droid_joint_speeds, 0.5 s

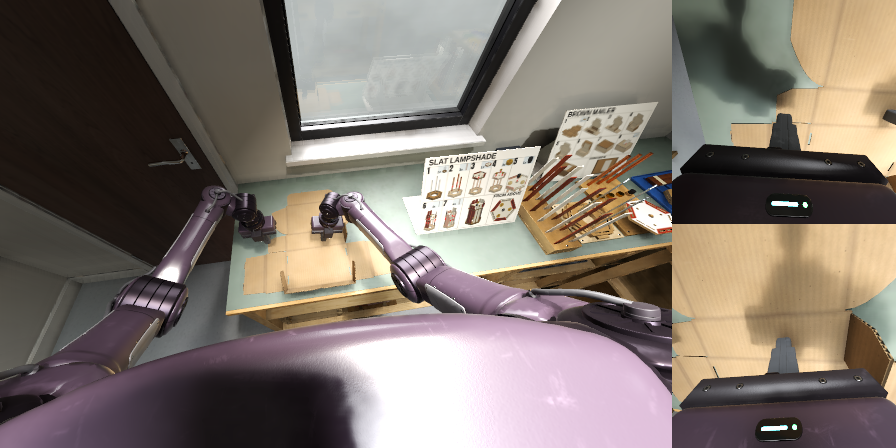R joints 33 -4 -22 40 -41 -62 58, 541 -19 16, 0 18 -98, 0 -98 -18, 0. L joints 36 17 -29 53 -72 -55 86, 538 188 56, 1 -6 -100, 0 -100 6, 0. Torso joints 912. Base. Head -8 58. Camera 124 -8 788, 52 -7 -85, -14 -99 0

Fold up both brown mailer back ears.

[0.00, 0.00, -0.01, 0.00, 0.01, 0.00, 0.00, 1.00, 0.00, 0.06, -0.05, -0.08, 0.13, 0.03, -0.14, 1.00, 0.000, 0.000, 0.000, 0.000, 0.00, 0.00]
